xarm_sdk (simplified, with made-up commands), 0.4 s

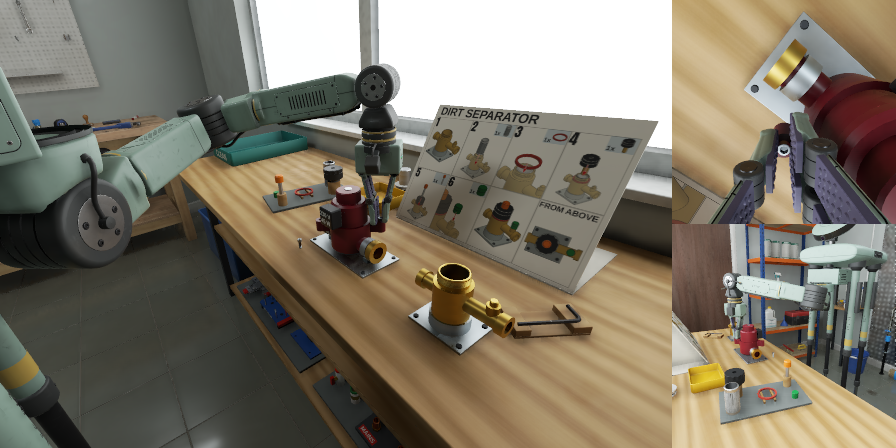R 694 -147 95, 0 0 -100, -42 91 0, 8. Base. Camera 178 -501 390, 65 61 -45, 65 -75 -7
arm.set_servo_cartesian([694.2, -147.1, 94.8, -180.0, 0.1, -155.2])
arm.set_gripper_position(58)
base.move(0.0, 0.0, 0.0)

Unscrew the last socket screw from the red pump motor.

arm.set_servo_cartesian([696.7, -150.0, 94.9, -179.9, 0.0, -117.7])
arm.set_gripper_position(50)
base.move(-0.1, 0.0, 0.0)
